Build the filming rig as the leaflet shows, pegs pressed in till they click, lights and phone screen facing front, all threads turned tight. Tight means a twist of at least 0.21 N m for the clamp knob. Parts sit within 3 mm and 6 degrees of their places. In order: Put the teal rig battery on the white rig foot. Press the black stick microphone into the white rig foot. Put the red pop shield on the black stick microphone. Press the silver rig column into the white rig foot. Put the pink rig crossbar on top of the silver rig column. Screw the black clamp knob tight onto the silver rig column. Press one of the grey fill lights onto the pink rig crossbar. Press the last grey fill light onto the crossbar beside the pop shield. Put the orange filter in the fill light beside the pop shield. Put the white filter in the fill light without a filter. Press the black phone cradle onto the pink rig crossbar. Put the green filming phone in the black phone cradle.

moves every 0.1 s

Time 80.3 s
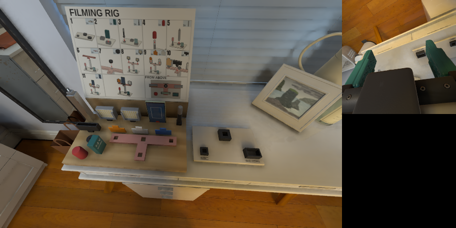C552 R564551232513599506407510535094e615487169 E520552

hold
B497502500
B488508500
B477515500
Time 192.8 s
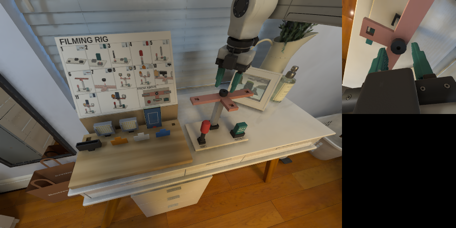C544 R550567352500600500418500557045e587508278 E504544

R500500500500443500500
R499499500500444500500
R500499500500444500500
R500500499500444500500
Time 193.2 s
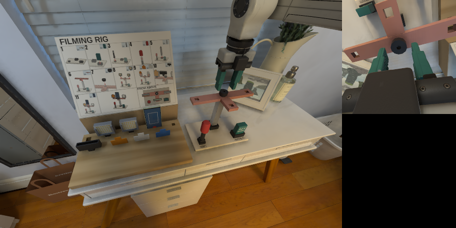C544 R550567352500600500401500488045e588510279 E504544

R500500499499444500500
R500500500499444500500
R500499500500443500500
R500499500500443501500
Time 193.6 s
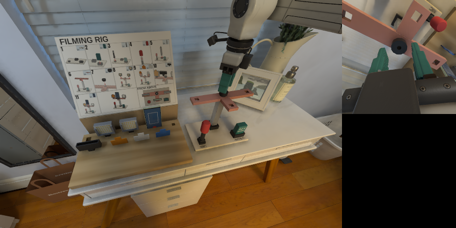C544 R550567352501600500449500414045e588511279 E504544

R500499500500444500500
R499500500500447500500
R496497499501464500500
R491495498502482500505
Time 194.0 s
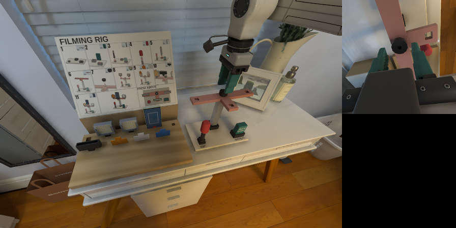C544 R550566352500600500514500401045e588512279 E504544

R482494497504488501500
R473496495505485501510
R466498494506483500500
R462499493507483500511
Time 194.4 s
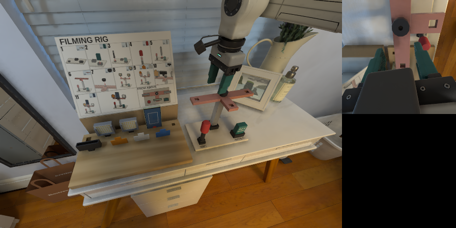C544 R539565350499600508538507408055e588511279 E504544

R461499493507483500500
R460499493507483500504
R459501493507483499500
R459502492507483499505
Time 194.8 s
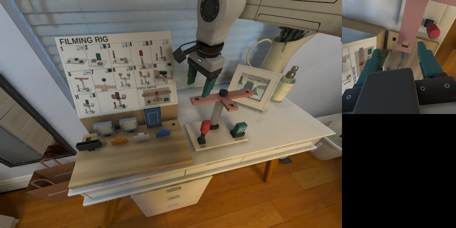C544 R522565348497598517560516421065e584510281 E504544

R460504492507484498500
R460507492508484498503
R460510493508483498500
R461511493508483497503
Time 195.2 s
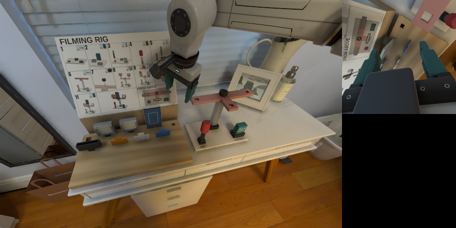C544 R505568345494596527577521440073e577510283 E504544

R461512493507484496500
R462514493507484496500
R463517493508484496500
R464518493508484496504
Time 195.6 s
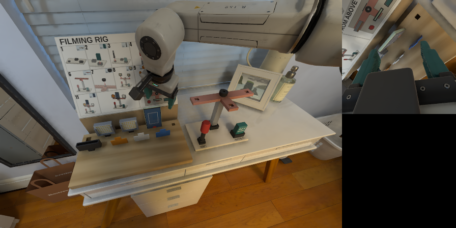C544 R489574342493593536590521463076e568512287 E504544

R464519493508484495500
R465520494508484495500
R465520493509484495500
R466520494509485494503
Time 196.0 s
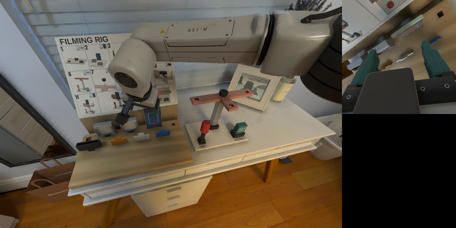C544 R474582340490589545598517487080e557515289 E504544

R468519494508485493500
R470518495508485493500
R474516497509486493500
R478514498509487493500
